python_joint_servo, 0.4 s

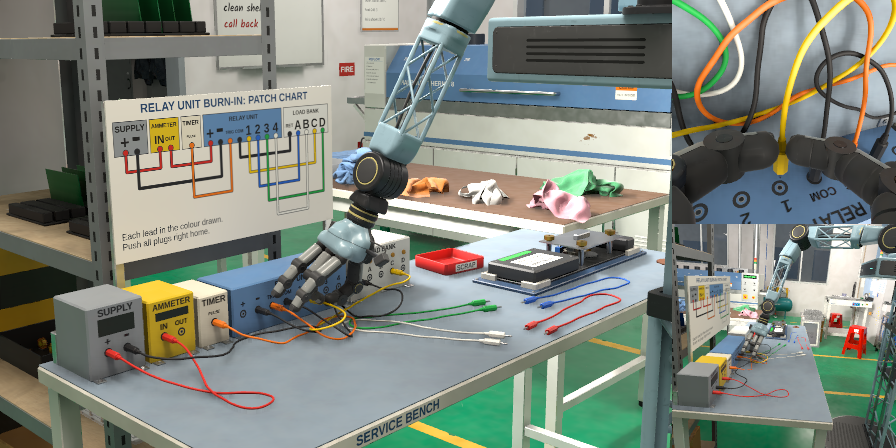R joints 21 83 25 92 -23 0 -90, 739 86 49, 22 36 -91, -11 93 35, 4, tips 0 -16 159, 30 94 176, 0 11 161, -30 95 176. Torso joints 853. Base. Camera -629 1091 571, 78 -59 -21, -61 -79 -1
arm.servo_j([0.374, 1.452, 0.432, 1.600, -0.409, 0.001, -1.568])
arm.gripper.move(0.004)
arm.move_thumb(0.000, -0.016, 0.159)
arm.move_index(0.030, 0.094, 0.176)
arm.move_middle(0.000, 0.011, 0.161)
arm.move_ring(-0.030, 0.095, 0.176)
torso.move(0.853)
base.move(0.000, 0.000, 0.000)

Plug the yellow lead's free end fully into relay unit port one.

arm.servo_j([0.370, 1.461, 0.445, 1.561, -0.411, 0.033, -1.566])
arm.gripper.move(0.000)
arm.move_thumb(0.000, -0.008, 0.154)
arm.move_middle(0.000, 0.001, 0.155)
arm.move_ring(-0.030, 0.095, 0.177)
